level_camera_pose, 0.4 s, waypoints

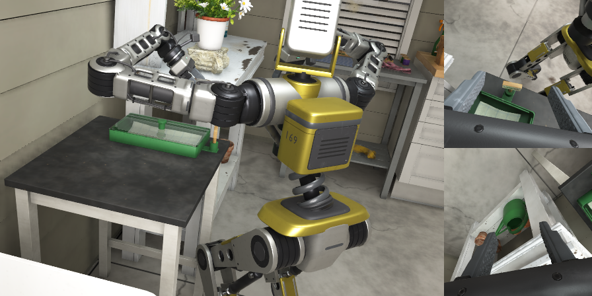R 246 386 1449, -21 95 21, -71 0 -71, 60. L -8 399 1308, 75 66 -2, -3 0 -100, 90. Base. Camera 609, 5 41 91, 99 -12 0
R561596612479595521429500429060 L498600577575566498497500400090 B500500500

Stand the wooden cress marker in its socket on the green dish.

done
